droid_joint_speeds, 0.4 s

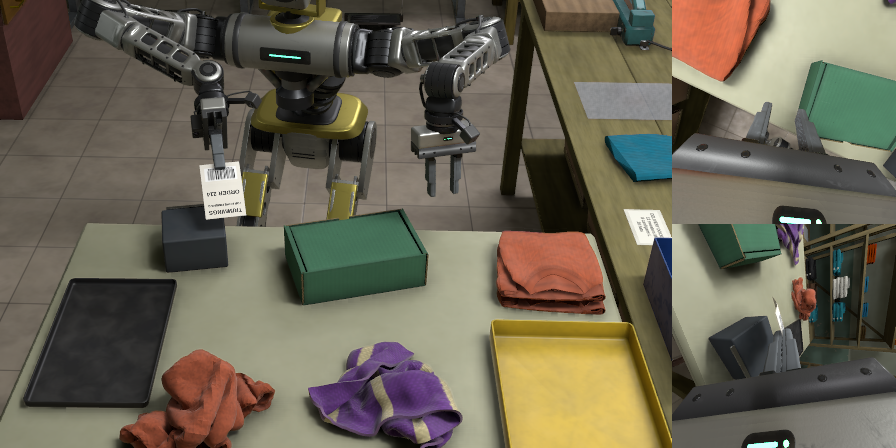R joints 121 30 -114 115 -138 50 0, 542 -19 970, 83 35 -44, 40 17 90, 0. L joints 131 53 -125 74 -73 89 41, 514 409 959, 15 7 -99, 44 -90 0, 34. Torso joints 250. Base. Camera 2009 523 1916, -80 -17 -57, -21 98 0

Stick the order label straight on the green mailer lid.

[-0.18, -0.71, 0.14, -0.54, -0.06, 0.10, 0.15, 1.00, 0.00, 0.00, 0.00, 0.00, 0.00, 0.00, 0.00, 0.69, 0.000, 0.000, 0.000, 0.000]
